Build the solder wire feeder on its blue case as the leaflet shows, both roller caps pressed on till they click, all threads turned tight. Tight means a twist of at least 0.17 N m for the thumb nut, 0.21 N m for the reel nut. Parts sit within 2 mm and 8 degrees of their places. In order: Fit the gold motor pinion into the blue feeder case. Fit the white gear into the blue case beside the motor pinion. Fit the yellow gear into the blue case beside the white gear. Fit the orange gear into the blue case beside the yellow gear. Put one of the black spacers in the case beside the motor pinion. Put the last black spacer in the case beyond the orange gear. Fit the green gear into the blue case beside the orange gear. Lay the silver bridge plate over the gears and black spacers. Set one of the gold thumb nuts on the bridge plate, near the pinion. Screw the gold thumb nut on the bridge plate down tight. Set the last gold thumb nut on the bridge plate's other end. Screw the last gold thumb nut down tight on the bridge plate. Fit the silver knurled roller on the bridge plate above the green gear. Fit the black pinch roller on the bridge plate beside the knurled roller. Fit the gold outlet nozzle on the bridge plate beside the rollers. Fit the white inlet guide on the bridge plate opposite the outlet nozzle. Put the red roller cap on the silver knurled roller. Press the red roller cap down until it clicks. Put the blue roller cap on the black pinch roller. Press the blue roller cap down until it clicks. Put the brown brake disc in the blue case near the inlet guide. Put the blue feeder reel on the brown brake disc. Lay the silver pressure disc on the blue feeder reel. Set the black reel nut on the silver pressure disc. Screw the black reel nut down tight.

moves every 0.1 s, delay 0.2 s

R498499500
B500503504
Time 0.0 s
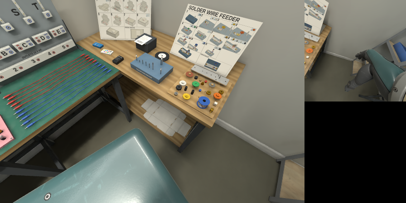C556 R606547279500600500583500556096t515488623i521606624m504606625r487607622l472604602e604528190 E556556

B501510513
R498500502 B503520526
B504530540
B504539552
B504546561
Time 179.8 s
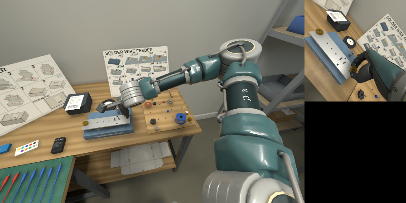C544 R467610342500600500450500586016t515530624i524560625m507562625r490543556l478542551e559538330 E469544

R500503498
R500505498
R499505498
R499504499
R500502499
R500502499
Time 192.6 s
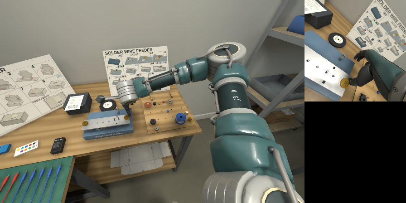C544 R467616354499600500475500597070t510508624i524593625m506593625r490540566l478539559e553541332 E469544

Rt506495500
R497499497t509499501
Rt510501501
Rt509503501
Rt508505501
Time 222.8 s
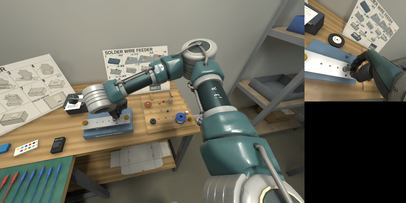C544 R458609340500600500509500600012t515531624i523557626m506559625r489543556l478542551e533539335 E469544

R500500500
R500502501
R500504501
R500504500
R500504499
R499503499
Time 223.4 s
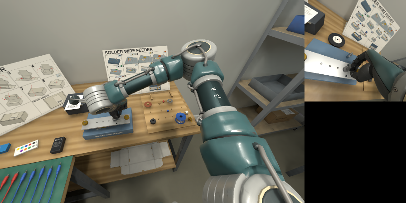C544 R458610340500600499509501600012t515531624i523557626m506559625r489543556l478542551e534540335 E469544

R499502499
R500502499
R500503499
R500504499
R500505499
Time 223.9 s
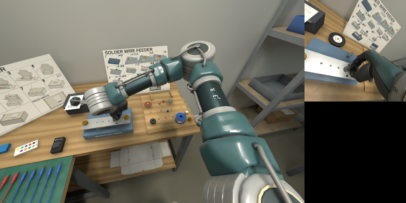C544 R458612340500600499509501600012t515531624i523557626m506559625r489543556l478542551e533541335 E469544

R500505499
R500505499
R500505499
R500505499
R500504499
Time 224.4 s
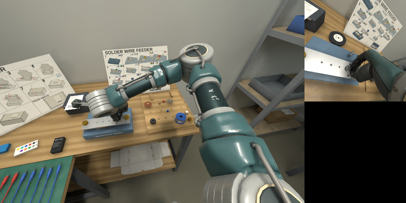C544 R458614340500600500509501600012t515531625i523557626m506558625r489543556l478542551e533543335 E469544

hold
R500501499t501513496
Rt501515496i499494498m500493498
Rt502516495i499493498m500493497
Rt502517494i499493497m500492496
Rt501509498i499496499m500496498
Rt499500500i500501500m499500500
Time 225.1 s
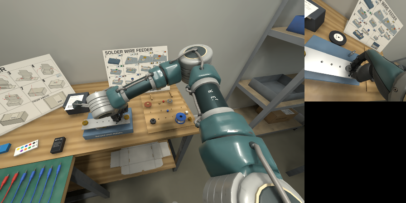C544 R458616341500600500509500600011t515531624i524556626m506558625r489543556l478542551e533543335 E469544

Rt500499500m500501500
Rt500499500i500502500m500502500
Rt500498500i500503500m500503500
Rt500497500i500504500m500503500
Rt500491500i500513500m500509500r500498504l500498503
Rt500485499i501519499m500514500r500499504l500499503
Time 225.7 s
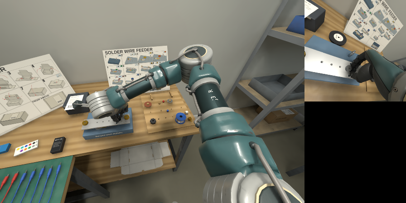C544 R458616341500600500509500600015t515529625i523558626m506561625r489543556l478542551e533543335 E469544

Rt500479499i500525499m500521500r500498507l501498505
Rt500478499i499527498m500525499l501500503
Rt500486500i499514500m500524498r500500503l500500503
Rt500497500i500502501m500512499r500500502l500500502
Rt500503501m500498501r500500502
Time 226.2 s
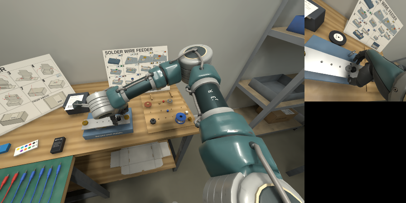C544 R458616341500600500509500600063t515507624i523587624m506583625r490540563l478540556e533543335 E469544

Ri501496501m500493502l501500501
Rm500494501r500500502l501500501
Rt500501500i500499500
R500494499l500499501
R500485499
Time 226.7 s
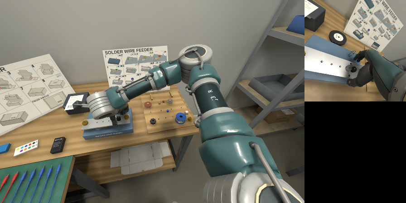C544 R458616340500600499509501600069t515505625i524588626m506589625r490541565l479540558e533544335 E469544

R507480499501501500500
R521482501501503500500e520489497
R536490503500506500500
R546500505499507500500
R550507506500508499500
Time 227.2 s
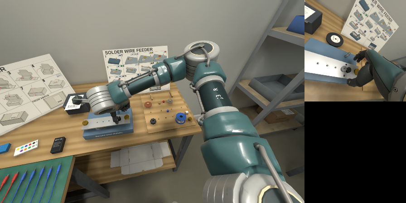C544 R462609341500600500511500599068t515505625i524588625m506589625r490540566l478539559e538540335 E469544

R551509506500508499500e546508491
R551509505500508500500e548506487
R551508505500508500500
R551508506500508499500
R551508506500508499500
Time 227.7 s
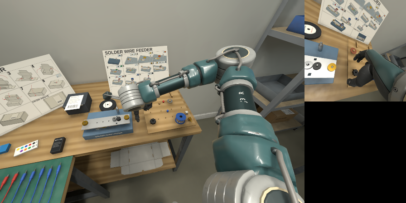C544 R488612344500600500525500597068t515505625i524588625m506589625r490540566l478539559e562543330 E469544

R551509506500508500500
R551509505500508500500
R550508505500507499500
R548507505501507499500
R543507505501507499500
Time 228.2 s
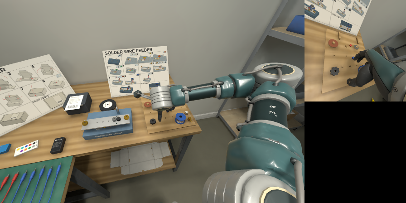C544 R515617348499600500539501592068t515505625i524588625m506589625r490540566l478539559e586550316 E469544

R535506504500506500500
R525505503500504500500
R516504501
R508503499500501499500
R503502499
